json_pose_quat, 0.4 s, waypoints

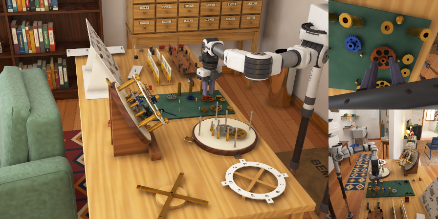R 622 -168 52, 0 0 -100, -90 -44 0, 25. Base. Camera 1077 1433 848, -14 -87 -48, -99 15 2
{"arm": {"position": [0.622, -0.168, 0.052], "rotation": [0.002, 0.849, -0.529, -0.001], "gripper": 0.025}, "base": [0.000, 0.000, 0.000]}

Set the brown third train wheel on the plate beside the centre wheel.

{"arm": {"position": [0.622, -0.168, 0.031], "rotation": [0.000, 0.849, -0.529, 0.005]}}
